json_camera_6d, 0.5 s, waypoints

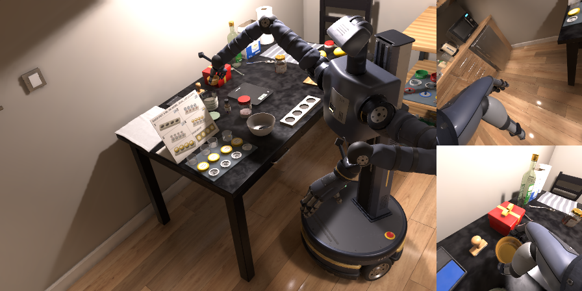R -32 -375 2124, -30 63 72, 37 -62 69, 56, tips 15 10 124, 21 81 125, 4 82 125, -13 76 122, -28 77 109. L 330 189 1203, 15 78 61, 98 -21 3, 96, tips 15 12 123, 21 -106 124, 4 -106 125, -13 -107 122, -28 -104 102. Base. Camera 1875, -15 -78 -61
{"right": {"position": [-0.032, -0.375, 2.124], "rotation": [-0.879, -0.475, 0.045, 0.370, -0.620, 0.692], "gripper": 0.056, "thumb": [0.015, 0.010, 0.124], "index": [0.021, 0.081, 0.125], "middle": [0.004, 0.082, 0.125], "ring": [-0.013, 0.076, 0.122], "little": [-0.028, 0.077, 0.109]}, "left": {"position": [0.330, 0.189, 1.203], "rotation": [-0.150, -0.595, 0.789, 0.977, -0.211, 0.027], "gripper": 0.096, "thumb": [0.015, 0.012, 0.123], "index": [0.021, -0.106, 0.124], "middle": [0.004, -0.106, 0.125], "ring": [-0.013, -0.107, 0.122], "little": [-0.028, -0.104, 0.102]}, "base": [0.000, 0.000, 0.000]}

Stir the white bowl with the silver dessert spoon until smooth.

{"right": {"position": [-0.011, -0.375, 2.059], "rotation": [-0.938, -0.211, -0.275, -0.094, -0.609, 0.788], "gripper": 0.041, "thumb": [0.015, 0.028, 0.122], "index": [0.021, 0.072, 0.124], "middle": [0.004, 0.074, 0.124], "ring": [-0.012, 0.076, 0.121], "little": [-0.028, 0.078, 0.109]}, "left": {"position": [0.330, 0.189, 1.203], "rotation": [-0.150, -0.595, 0.789, 0.977, -0.210, 0.027], "gripper": 0.096, "thumb": [0.015, 0.012, 0.123], "index": [0.021, -0.106, 0.124], "middle": [0.004, -0.106, 0.125], "ring": [-0.013, -0.107, 0.122], "little": [-0.028, -0.104, 0.102]}, "base": [0.000, 0.000, 0.000]}
